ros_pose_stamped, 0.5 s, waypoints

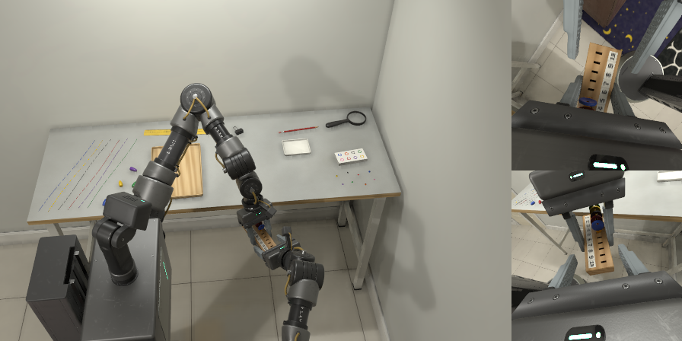R 444 216 135, -36 77 -53, 91 42 0, 76. L 424 261 113, 15 -33 -93, -91 -42 0, 49. Camera 328 -728 1519, 6 67 -74, 100 -9 -1
right_pose: {position: {x: 0.4440, y: 0.2163, z: 0.1348}, orientation: {x: -0.470, y: -0.738, z: -0.262, w: 0.407}}
right_gripper: {position: 0.0757}
left_pose: {position: {x: 0.4241, y: 0.2606, z: 0.1128}, orientation: {x: 0.830, y: -0.527, z: 0.152, w: 0.099}}
left_gripper: {position: 0.0495}

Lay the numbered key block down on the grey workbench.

right_pose: {position: {x: 0.4198, y: 0.1702, z: 0.1853}, orientation: {x: -0.469, y: -0.738, z: -0.262, w: 0.408}}
left_pose: {position: {x: 0.4294, y: 0.3047, z: 0.1104}, orientation: {x: 0.869, y: -0.462, z: 0.159, w: 0.084}}
left_gripper: {position: 0.0396}
